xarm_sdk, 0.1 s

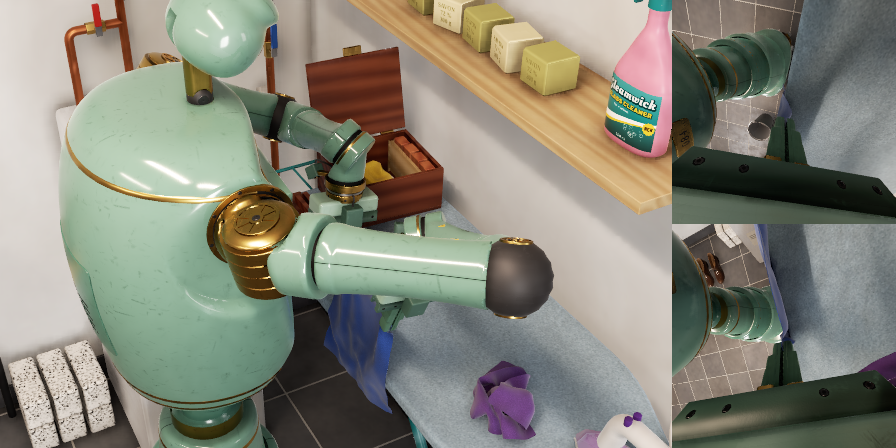R 282 -135 991, -13 30 -94, 99 2 -13, 2. L 280 54 993, -13 -10 -99, 99 1 -13, 2. Base. Camera -268 -1173 2016, 33 75 -58, 91 -41 -1
right.set_servo_cartesian([281.6, -135.5, 991.0, -171.9, -17.6, 88.4])
right.set_gripper_position(13)
left.set_servo_cartesian([280.2, 54.2, 992.9, -172.4, 5.9, 91.4])
left.set_gripper_position(14)
base.move(0.0, 0.0, 0.0)

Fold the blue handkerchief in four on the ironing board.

right.set_servo_cartesian([301.5, -135.5, 986.3, -173.9, -17.7, 89.0])
right.set_gripper_position(0)
left.set_servo_cartesian([299.8, 53.9, 987.9, -174.6, 5.8, 91.2])
left.set_gripper_position(2)
